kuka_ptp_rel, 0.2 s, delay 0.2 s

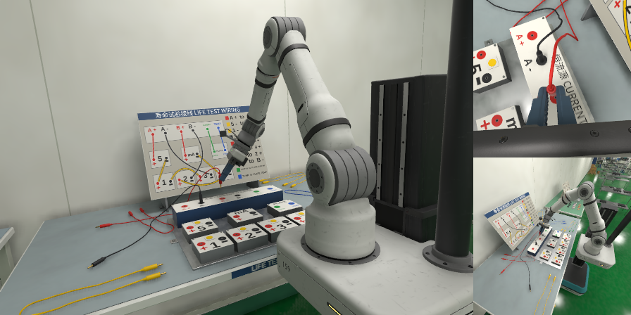R joints 96 30 110 52 47 -119, 132 -531 152, 57 -16 -81, -28 -96 -1, 11. Torso joints 512. Base. Camera 478 441 421, -38 -91 -19, -91 40 -7

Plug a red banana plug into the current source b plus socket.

PTP_REL {A1 -0.06, A2 0.32, A3 0.02, A4 0.31, A5 -0.24, A6 -0.37}
GRIP(0.0)
